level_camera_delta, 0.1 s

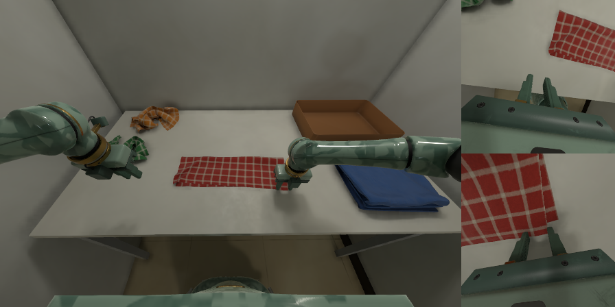R 208 535 297, -1 100 3, 100 1 -2, 37. L -282 371 246, 9 98 20, 100 -9 -1, 22. Base. Head 0 49. Camera 554, 0 75 66, 100 0 0

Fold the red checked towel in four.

R500503500 L500500500 B500500500
